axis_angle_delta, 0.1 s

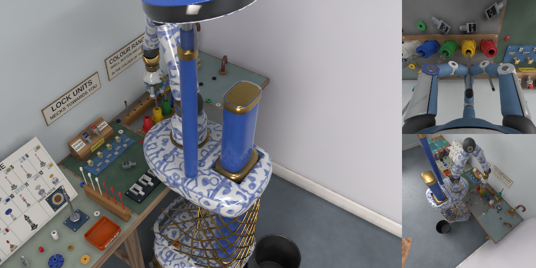R 365 -142 179, 0 0 -100, 50 87 0, 4, tips 0 -11 131, 9 5 132, -8 5 132. Base. Camera -625 876 1376, 40 -56 -72, -81 -58 0

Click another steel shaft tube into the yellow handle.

position: 0.0 -0.1 -0.1; gripper: 0.0; thumb: 0.0 1.2 -0.8; index: -1.6 -0.9 -1.3; middle: 1.6 -0.9 -1.4
base: 0.0 0.0 0.0
